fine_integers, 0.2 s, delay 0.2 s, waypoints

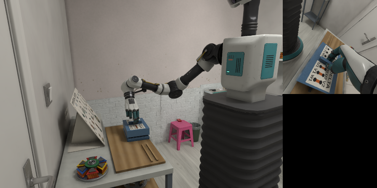R 434 -355 96, 0 3 -100, 21 98 3, 6, tips 15 37 124, 22 57 125, 7 57 125, -10 43 56, -22 42 51. Base. Camera 832 555 493, -43 -88 -23, -90 44 -3
43375,-35471,9623,-3246,-31210,-409,588,1514,3653,12388,2190,5748,12492,736,5734,12478,-997,4264,5612,-2202,4208,5089,0,0,0

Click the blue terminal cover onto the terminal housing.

43299,-35509,9199,-3262,-31392,-468,0,1829,6747,10889,2080,4078,11803,551,4324,11762,-1008,4288,5608,-2168,4209,5079,8,-64,-1
